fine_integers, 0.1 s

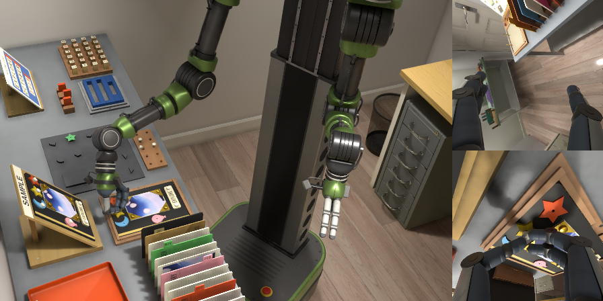R 563 -228 22, -8 29 -95, -95 -31 -2, 1, tips 0 -10 130, 12 10 131, -12 6 130. L 404 374 240, 69 32 -65, -59 -28 -76, 126, tips 0 75 145, 12 -74 147, -12 -74 147. Base. Camera 1414 688 1434, -62 -40 -68, -60 80 8
56332,-22826,2232,-23694,17178,3512,131,0,-1022,12972,1151,989,13125,-1152,649,12966,40419,37365,23979,-19825,12642,-5849,12610,0,7518,14543,1152,-7408,14654,-1151,-7408,14654,0,0,0

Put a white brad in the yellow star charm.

55979,-22981,2015,-23701,17180,3508,0,0,-814,12864,1152,513,12896,-1151,641,12956,40410,37361,23984,-19830,12646,-5843,12610,0,7519,14542,1151,-7410,14652,-1152,-7410,14652,-3,7,1
